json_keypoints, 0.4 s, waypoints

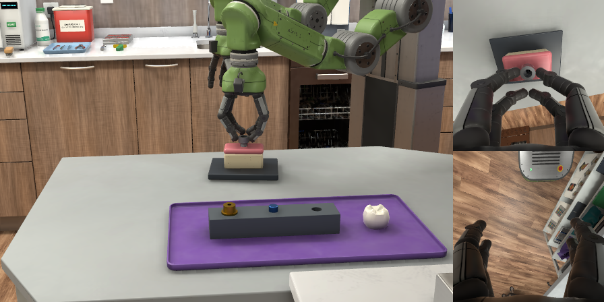R 357 -152 107, 0 0 -100, 0 100 0, 126, tips 18 -74 147, 18 74 147, -18 74 147, -18 -74 147. L 500 201 86, 0 0 -100, 78 -63 0, 22, tips 19 18 147, 18 -20 147, -18 -8 143, -18 8 143. Base. Camera 1099 1287 449, -43 -85 -31, -89 46 -1
{"right": {"points": [357.4, -152.4, 227.3, 357.1, -225.5, 107.3, 357.2, -79.4, 107.3], "thumb": [18.4, -73.8, 146.7], "index": [18.4, 73.6, 146.7], "middle": [-18.4, 73.6, 146.7], "ring": [-18.4, -73.6, 146.7]}, "left": {"points": [499.8, 200.4, 206.2, 516.2, 187.3, 86.2, 483.3, 213.7, 86.2], "thumb": [18.8, 18.0, 147.1], "index": [18.4, -20.2, 147.1], "middle": [-18.4, -8.2, 143.1], "ring": [-18.4, 8.3, 142.9]}, "base": [0.0, 0.0, 0.000]}

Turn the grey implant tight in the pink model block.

{"right": {"points": [357.0, -152.5, 227.4, 356.8, -225.5, 107.4, 356.9, -79.4, 107.4]}, "left": {"points": [511.7, 197.7, 206.5, 536.5, 199.9, 86.4, 486.2, 195.2, 86.6], "thumb": [18.8, 23.0, 146.1], "index": [18.4, -22.9, 147.3], "middle": [-18.4, -21.6, 145.6], "ring": [-18.4, 21.4, 145.4]}, "base": [0.6, 0.1, -0.001]}
